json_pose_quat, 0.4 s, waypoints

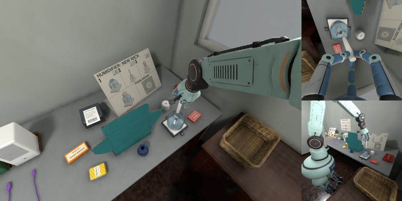R 468 205 256, 34 14 -93, 86 36 37, 13, tips 0 -14 146, 13 7 147, -14 8 146. Base. Head 17 50. Camera 45 232 720, 61 18 -77, 29 -96 0
{"arm": {"position": [0.468, 0.205, 0.256], "rotation": [0.105, 0.545, 0.817, 0.155], "gripper": 0.013, "thumb": [0.000, -0.014, 0.146], "index": [0.013, 0.007, 0.147], "middle": [-0.014, 0.008, 0.146]}, "base": [0.000, 0.000, 0.000], "head": [0.291, 0.874]}

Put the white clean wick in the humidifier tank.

{"arm": {"position": [0.466, 0.204, 0.204], "rotation": [0.095, 0.549, 0.818, 0.141], "gripper": 0.000, "thumb": [0.000, -0.006, 0.143], "index": [0.002, 0.001, 0.141], "middle": [-0.003, 0.002, 0.141]}}
